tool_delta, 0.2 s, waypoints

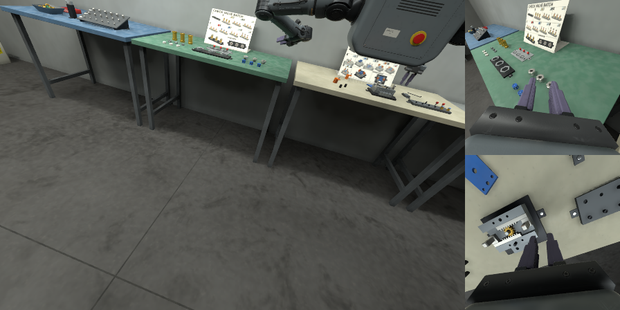R 1223 270 1326, 0 100 1, 86 1 -51, 20. L 369 192 1556, -53 38 76, 85 32 43, 29. Base. Camera 1232, 10 63 77, 99 -16 0

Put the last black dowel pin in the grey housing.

R514548499500500516500 L500500500 B500500500
